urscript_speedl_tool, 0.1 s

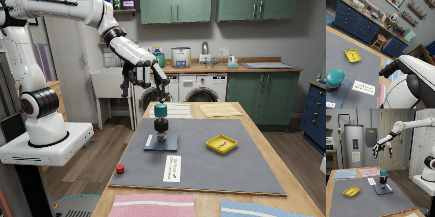R -74 193 655, -1 100 0, 93 1 -37, 124, tips 21 -7 177, 33 136 181, 9 140 178, -14 57 94, -31 55 85. Camera 1331, -1 35 94, 100 3 0

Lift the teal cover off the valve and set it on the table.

speedl(in_tool([0.217, -0.014, 0.073, 0.00, 0.01, 0.22]), a=5)
rq_move(22)
set_thumb([-0.001, 0.032, 0.005])
set_index([0.000, 0.000, 0.000])
set_middle([0.000, -0.011, 0.000])
set_ring([0.001, -0.001, -0.012])
set_little([0.000, 0.000, 0.000])
